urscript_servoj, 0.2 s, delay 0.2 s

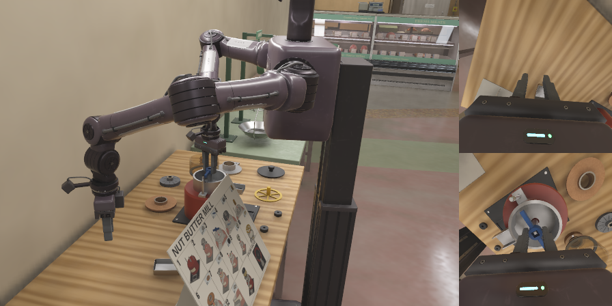R joints 98 31 -119 127 -65 -10 -51, 318 -107 182, 0 0 -100, 80 -60 0, 26. L joints 95 45 -118 78 -66 8 -41, 542 318 174, 0 0 -100, 25 -97 0, 30. Torso joints 820. Base. Camera 187 1230 780, 4 -93 -37, -100 -6 3
servoj([1.7028, 0.5489, -2.0854, 2.2172, -1.1419, -0.1746, -0.8966]) # right
rq_move(194) # right
servoj([1.6496, 0.7867, -2.0580, 1.3614, -1.1555, 0.1418, -0.7242]) # left
rq_move(184) # left
set_torso([0.820])
set_base([0.000, 0.000, 0.0000])

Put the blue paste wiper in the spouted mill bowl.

servoj([1.6377, 0.5315, -2.1232, 2.1621, -1.0977, -0.2354, -0.9399]) # right
rq_move(255) # right
servoj([1.6493, 0.7861, -2.0580, 1.3601, -1.1555, 0.1423, -0.7245]) # left
